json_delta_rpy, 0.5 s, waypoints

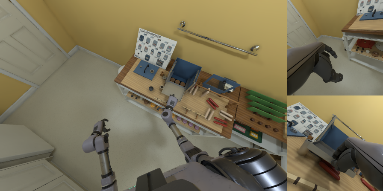R 421 -361 93, 46 -45 -77, 54 -54 64, 0, tips 15 39 122, 21 53 125, 5 52 125, -12 43 56, -28 40 50. L 362 237 126, 2 -27 -96, -99 -13 1, 36, tips 15 -11 124, 24 -81 126, 5 -43 74, -11 -40 66, -27 -38 59. Base. Camera 213 -19 935, 34 -12 -93, -33 -94 0

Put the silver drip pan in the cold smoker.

{"right": {"position": {"x": 55.3, "y": -61.5, "z": 0.4}, "rotation": {"roll": -0.3, "pitch": -0.2, "yaw": 0.0}, "thumb": {"thumb_x": 5.2, "thumb_y": 30.2, "thumb_z": -16.1}, "index": {"index_x": -2.0, "index_y": -20.7, "index_z": -10.7}, "middle": {"middle_x": 0.0, "middle_y": -15.9, "middle_z": -10.0}, "ring": {"ring_x": 0.1, "ring_y": 0.0, "ring_z": -0.1}, "little": {"little_x": 0.4, "little_y": -0.8, "little_z": 0.6}}, "left": {"position": {"x": 0.1, "y": -0.2, "z": 0.0}, "thumb": {"thumb_x": 0.0, "thumb_y": 0.8, "thumb_z": 0.0}, "index": {"index_x": -0.4, "index_y": 0.4, "index_z": 0.0}, "middle": {"middle_x": 0.0, "middle_y": -0.1, "middle_z": -0.7}, "ring": {"ring_x": -0.2, "ring_y": 0.1, "ring_z": -0.8}, "little": {"little_x": -0.2, "little_y": 0.0, "little_z": -0.3}}, "base": {"forward": 0.1, "left": 0.1, "turn_left": 0.0}}
